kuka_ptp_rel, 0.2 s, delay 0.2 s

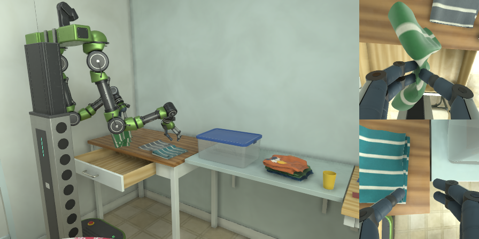R joints 34 6 102 38 -108 53, 510 -411 921, 40 -13 -90, 8 -98 18, 45, tips 0 -32 145, 12 30 147, -12 31 147. L joints -24 2 122 36 -102 126, 415 7 1001, 4 1 -100, -2 -100 -1, 1, tips 0 7 141, 12 -11 145, -12 -10 145. Torso joints 697. Base. Camera -814 -1507 1400, 77 61 -20, 62 -79 -2

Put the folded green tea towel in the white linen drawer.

R: GRIP(45.4)
L: PTP_REL {A1 -5.74, A2 -3.58, A3 0.94, A4 -2.65, A5 4.72, A6 3.26}
L: GRIP(0.0)
